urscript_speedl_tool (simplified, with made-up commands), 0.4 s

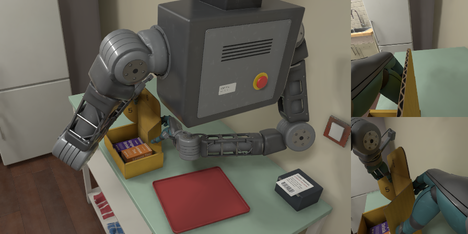R -39 685 981, -67 59 45, 26 -38 89, 80, tips 14 -1 124, 21 94 126, 4 94 126, -13 95 122. L -152 668 1177, 25 88 41, 74 11 -67, 0, tips 14 -37 123, 20 -47 124, 4 -54 125, -12 -63 121. Base. Camera 865, 2 53 85, 100 -5 0

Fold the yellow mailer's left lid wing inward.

right: speedl(in_tool([0.016, 0.021, 0.028, 0.00, 0.00, 0.00]), a=5)
right: rq_move(84)
right: set_thumb([0.001, 0.003, 0.000])
right: set_index([0.000, 0.000, 0.000])
right: set_middle([0.000, 0.000, 0.000])
right: set_ring([0.000, 0.000, 0.000])
left: speedl(in_tool([0.000, 0.000, 0.000, 0.00, 0.00, 0.00]), a=5)
left: rq_move(255)
left: set_thumb([0.000, 0.000, 0.000])
left: set_index([0.000, 0.000, 0.000])
left: set_middle([0.000, 0.000, 0.000])
left: set_ring([0.000, 0.004, -0.002])
set_base([0.000, 0.000, 0.000])
